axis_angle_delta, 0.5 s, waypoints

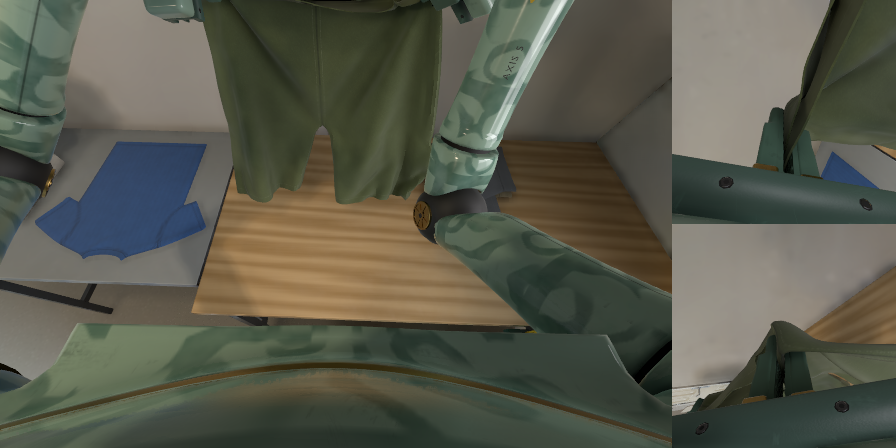R 581 -97 1296, 75 38 -54, -11 -73 -68, 4. L 587 198 1293, 82 -9 -56, -57 -3 -82, 4. Base. Camera 108 4 1453, 48 1 -87, 2 -100 0

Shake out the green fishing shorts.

right position: -0.4 -0.2 0.1; rotation: 0.04 -0.05 -1.00 0.6; gripper: 0.7
left position: -0.4 -0.2 0.3; rotation: 0.30 -0.93 -0.20 0.5; gripper: 0.6
base: 0.0 -0.1 0.0
